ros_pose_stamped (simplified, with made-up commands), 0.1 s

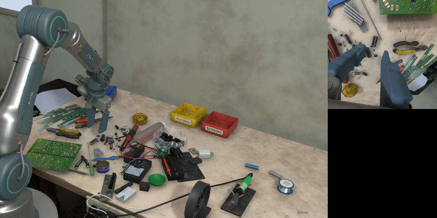R 319 452 814, -12 16 -98, -70 68 20, 42. Camera 188 -929 1590, 26 85 -45, 96 -27 6
pose: {position: {x: 0.3191, y: 0.4518, z: 0.8142}, orientation: {x: 0.387, y: -0.916, z: -0.099, w: 0.025}}
gripper: {position: 0.0419}

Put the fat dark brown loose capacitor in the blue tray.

pose: {position: {x: 0.3135, y: 0.4373, z: 0.7887}, orientation: {x: 0.369, y: -0.924, z: -0.095, w: 0.039}}
